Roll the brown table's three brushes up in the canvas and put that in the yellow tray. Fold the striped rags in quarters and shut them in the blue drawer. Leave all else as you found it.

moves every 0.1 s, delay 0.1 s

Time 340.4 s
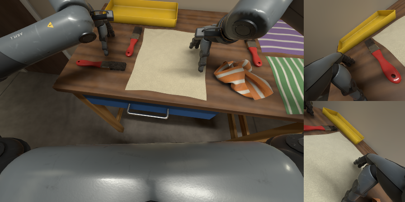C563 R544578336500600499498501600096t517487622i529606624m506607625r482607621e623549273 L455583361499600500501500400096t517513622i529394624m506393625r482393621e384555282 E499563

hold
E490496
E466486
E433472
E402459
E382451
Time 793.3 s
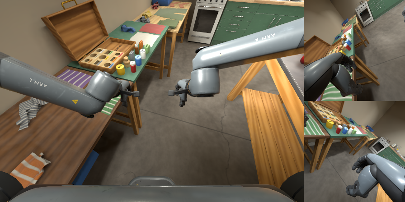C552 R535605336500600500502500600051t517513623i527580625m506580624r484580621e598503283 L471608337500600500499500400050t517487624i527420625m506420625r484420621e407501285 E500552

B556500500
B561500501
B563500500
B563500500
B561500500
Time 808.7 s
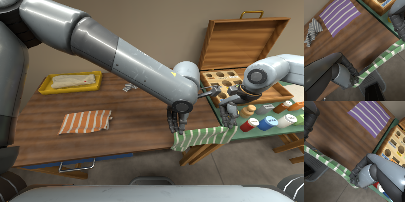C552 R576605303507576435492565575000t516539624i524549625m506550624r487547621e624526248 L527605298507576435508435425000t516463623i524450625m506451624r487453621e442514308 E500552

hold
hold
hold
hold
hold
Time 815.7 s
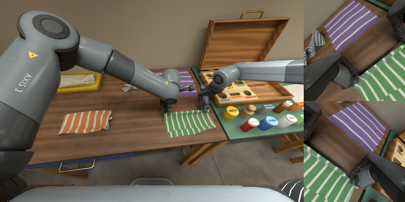C552 R572632340505586450491550586000t515539624i524549624m506550624r487547621e613530282 L523632335506586450509449414000t516463623i524450625m506451624r487453621e448529313 E500552

R502486487499500500500 L501485487499500500500e496489497
R503485487 L501484485
R503485487498500499500 L500484486498500500500
R502485487 L501485486
R502485487498500500500 L501485486498500500500
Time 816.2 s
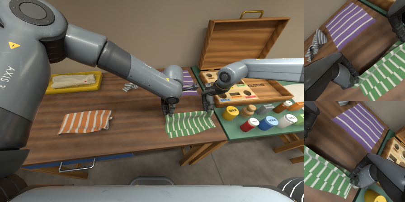C552 R573624333506585448491552585000t515539624i524549624m506550624r487547621e616527275 L524623327506585448509448415000t516463623i524450625m506451624r487453621e446523312 E500552

R502484487498500500500 L500483485
R503483487498500500500 L501482485498500500500
R503482488498500499500 L501482486497500500500
R502482488498500499500 L501483485497501500500
R502484487497500500500 L500487485
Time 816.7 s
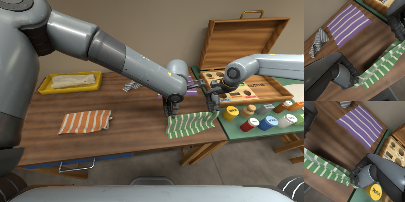C552 R574614326506583445491555583000t515539624i524549624m506550624r487547621e619525267 L525613319506583444508444417000t516463623i524450625m506451624r487453621e443518310 E500552

R502486487497500500500 L500490484498500500500e499492497
R503490486497500499500 L501494481497500500500e501494498
R503494485497500499500 L502498480496500500500e501497499
R502497487497500500500 L501500484
R502498490497499500500 L500500489498501500500
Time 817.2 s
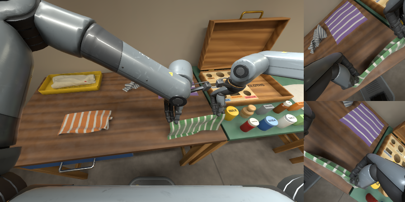C552 R574611319506581441492559580000t515539624i524549624m506550624r487547621e621524261 L526611310507581441509441420000t516463623i524450625m506451624r487453621e443516309 E500552

R502499494 L500500494
hold
hold
hold
hold
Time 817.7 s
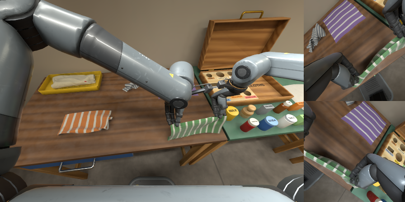C552 R574611317506580440491560579000t515539624i524549625m506550624r487547621e621524260 L526611309507580440508440420000t516463623i524450625m506451624r487453621e443516309 E500552

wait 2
R500503504501500500500 L498504503
R499506508 L498508507501500500500
R499510511502500500500 L498511511502500501500
R499512514503500500500 L497513514502500501500
R499514515 L497514515503500500500
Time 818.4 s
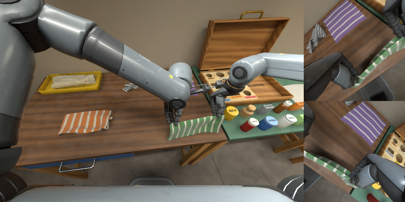C552 R574614321506581442491558581000t515539624i524549624m506550624r487547621e620525265 L526614312506581442509441419000t516463623i524450625m506451624r487453621e444518310 E500552

R499514515503500500500 L498515515503500500500
R499514514503500500500e494500514 L498515515503500500500
R499514514503500500500 L497515514
R499514515503500500500 L497515514503500500500
R499515514503499500500 L498516514503500501500
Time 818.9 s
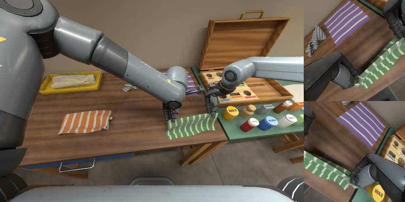C552 R573622329506584445492555583000t515539624i524549624m506550624r487547621e617526273 L525622320506583445509445417000t516463623i524450625m506451624r487453621e446522312 E500552

R499514514503499501500 L498516514503500501500
R500515513503500501500 L498516514
R499515513 L498516514502500500500e505507502
R499515513502500500500 L498516513502500500500
R499512511 L498513510502500500500
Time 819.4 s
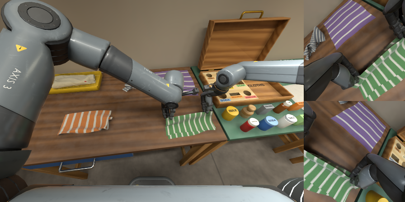C552 R572630337505586449491552585000t515539624i524549624m506550624r487547621e614530280 L524630327505586449509449415000t516463623i524450625m506451624r487453621e449527313 E500552

R500508507 L498509507
R500504503501500500500
L499502501
hold
hold
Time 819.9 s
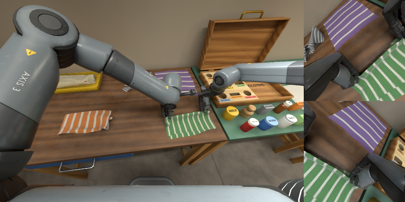C552 R572633339505586450491550586000t515539624i524549624m506550624r487547621e613531282 L523633330506586450509450414000t516463623i524450625m506451624r487453621e449529313 E500552

Rt505529487m500492496 Lt504472488m500507496
R501499501t504519492i499492496m500498498r500506501 L500501501501501500500t503481492i499508496m500501498r500494501
R501499502502500500500t502500498i501508500m500510500r499513501 L499500502502501500500t501499498i501493500m500489500r499487501
R500498503505500500500t501486500i502519500m500516501r498518501 L499499503504500501500t501512501i502482500m500485501r499484500
R500498504507500501500t502483500m500514500r498518501 L499499505507500501500t500516501i502482499m500482500r498482500
R499499505508500501500t500485501i501514500m500511500r499510499 L500499505508500501500m500488500r499489499
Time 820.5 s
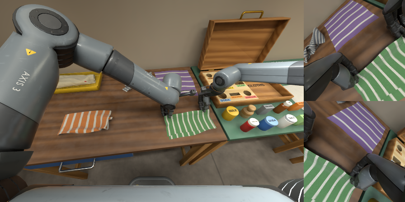C552 R572633341505589454491546588013t517533623i525561624m506562624r486563622e614530280 L523633331505589454509454412012t517467623i525438625m506439624r486438621e450527313 E500552

R499500505508500501500t500494500i501506500m500506500r500505499 L500499505508500501500t500506500
R499499506507499501500t500499500i500502500 L499500506508500501500i500499500
R498499509508500501500 L499499509509500500500r500499500
R498499512511500501500 L499499512510500501500
R498498513511500502500 L499499513511500501500
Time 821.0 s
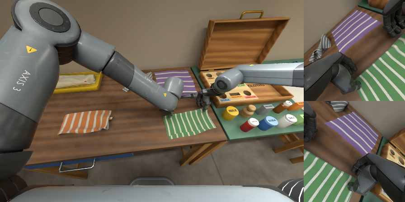C552 R572633345503595469490531594031t517523623i526570624m506570624r485570621e615530278 L523633336503595469510469406031t517477623i526430624m506430624r485430621e452525312 E500552

R498497514510500502500e499497500 L498498514511500501500e506495498
R499495513509500501500 L498495513509500501500
R498492513509500501500 L499492513508500501500
R498490511508500501500 L499490512508500501500
R498488510507500500500 L499488510507500500500
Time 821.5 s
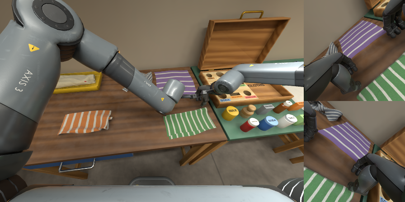C552 R571630353501599486490514599031t517523623i526570624m506570624r485570621e616528277 L522631344501599486510486401031t517477623i526430624m506430624r485430621e454523311 E500552

R499488510506500500500 L498488509506500500500
R499487509505500501500 L498488509505500501500
R499487508505500501500 L499487508505500501500
R499487507504500500500 L500486508505500500500
R499489505503500500500 L500488505503500500500e501492497
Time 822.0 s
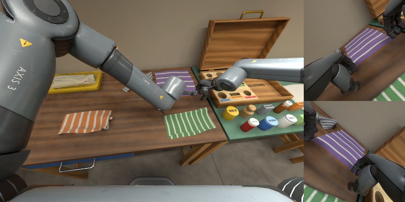C552 R570623359500600497490503599031t517523623i526570624m506570624r485570621e616527275 L521624349500600497510497401031t517477623i526430624m506430624r485430621e453519310 E500552

R499491504503500500500 L499492503502500500500
L499496501
hold
hold
hold
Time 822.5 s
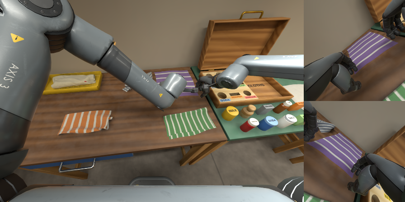C552 R570621360500600500490500599031t517523623i526570624m506570624r485570621e616526275 L521621351500600500510500401031t517477623i526430624m506430624r485430621e453517309 E500552

R500497507t500494500i501506500m500506500r499506500 L500498508t500506500i501494500m500494500r499493500
R499495516t500490500i501510500m500510500r499510500 L499495518t500510500i501490500m500490500r499490500
R497494525 L498493527
R497495531 L498493533t500505500e502503501
R497495533 L498494536e504504501
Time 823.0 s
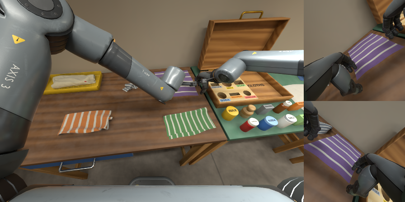C552 R569618370500600500489500599049t517514623i527580624m506580624r484580621e613527281 L521618362500600500510500401050t517486623i527420624m506420624r484420621e453519310 E500552

R497497532 L497495536
R497499532 L496498535
R496500532 L496500534
R496503532e484512521 L496502535
R496505532e483513520 L496504535
